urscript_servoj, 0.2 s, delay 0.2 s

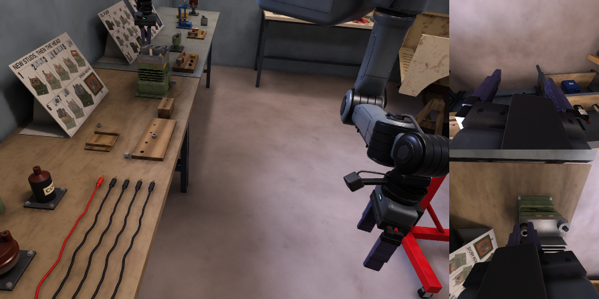R joints 13 105 -103 70 0 34 -146, 6 -811 220, 0 0 -100, -79 61 0, 16. L joints -3 -2 31 113 19 -105 69, 361 441 192, 13 -4 -99, 87 48 9, 94. Torso joints 628. Base. Camera 880 488 673, -63 -54 -57, -69 72 8
servoj([0.2214, 1.8380, -1.7992, 1.2287, -0.0030, 0.6021, -2.5464]) # right
rq_move(211) # right
servoj([-0.0475, -0.0413, 0.5362, 1.9701, 0.3365, -1.8341, 1.2079]) # left
rq_move(0) # left
set_torso([0.628])
set_base([0.000, 0.000, 0.0000])

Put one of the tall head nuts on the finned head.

servoj([0.4327, 1.8596, -1.8882, 1.2413, -0.1542, 0.5882, -1.7616]) # right
rq_move(255) # right
set_base([0.000, 0.000, -0.0001])
